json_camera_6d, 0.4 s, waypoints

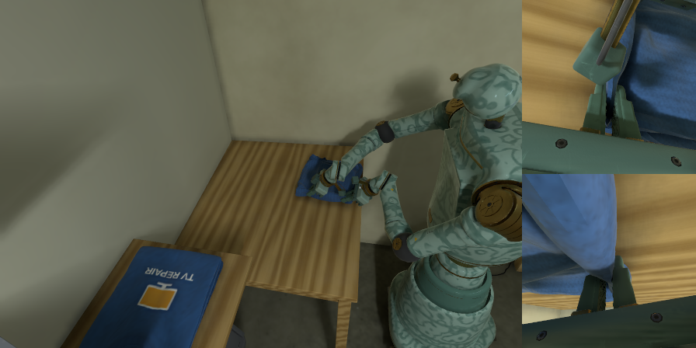R 218 82 1444, -43 45 78, -33 73 -60, 9. L 358 105 1392, -57 36 74, 33 -72 60, 8. Base. Camera 1042, -12 -76 -64
{"right": {"position": [0.218, 0.082, 1.444], "rotation": [0.841, 0.517, 0.162, -0.330, 0.726, -0.603], "gripper": 0.009}, "left": {"position": [0.358, 0.105, 1.392], "rotation": [-0.755, -0.587, -0.292, 0.330, -0.725, 0.605], "gripper": 0.008}, "base": [0.000, 0.000, 0.000]}

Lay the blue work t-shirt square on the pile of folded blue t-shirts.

{"right": {"position": [0.217, 0.078, 1.442], "rotation": [0.841, 0.520, 0.151, -0.332, 0.715, -0.615], "gripper": 0.005}, "left": {"position": [0.358, 0.101, 1.390], "rotation": [-0.759, -0.586, -0.286, 0.330, -0.723, 0.607], "gripper": 0.005}, "base": [0.000, 0.000, 0.000]}
